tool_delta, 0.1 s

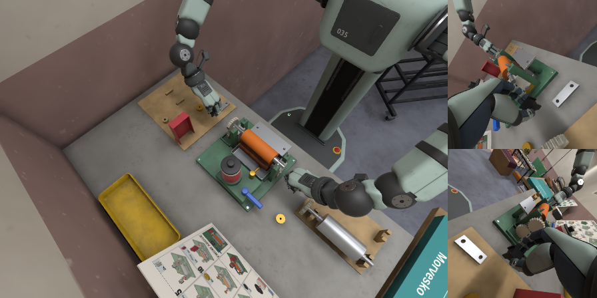R -67 629 450, -1 100 0, 69 1 -72, 17, tips 13 25 104, 20 54 105, 5 55 105, -8 35 47. L 181 634 179, 0 100 0, 69 1 -72, 17, tips 13 -26 104, 20 -55 105, 5 -55 106, -8 -35 48. Base. Camera 715, -4 90 43, 100 5 0

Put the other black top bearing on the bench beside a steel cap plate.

R501481537500500500485t502515495i499492498m500493498r500500500 L500503539500500500485t501484495i499509497m500509497r500500500 B500500500
